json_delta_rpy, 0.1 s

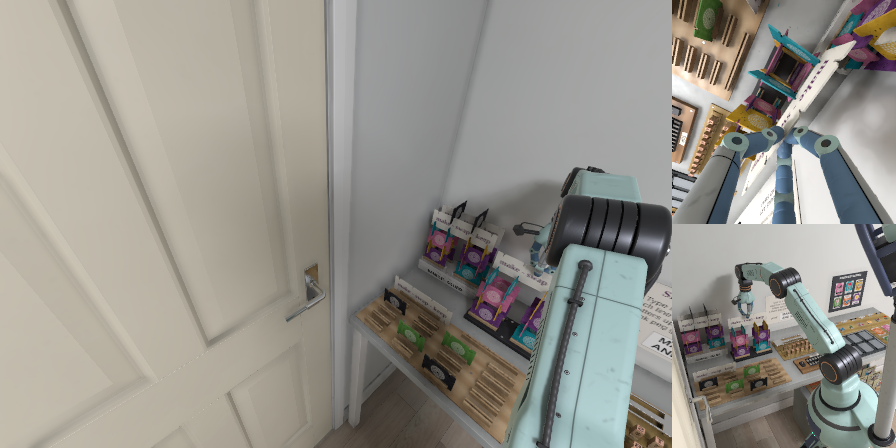R 214 -604 230, 1 0 -100, 15 -99 0, 0, tips 0 -8 146, 4 4 146, -5 4 146. Base. Camera 47 162 744, 70 -45 -55, -54 -84 0

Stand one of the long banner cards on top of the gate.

{"arm": {"position": {"x": -0.6, "y": 1.2, "z": -2.1}, "rotation": {"roll": 0.1, "pitch": 0.0, "yaw": 0.5}, "grip": 0.22}}
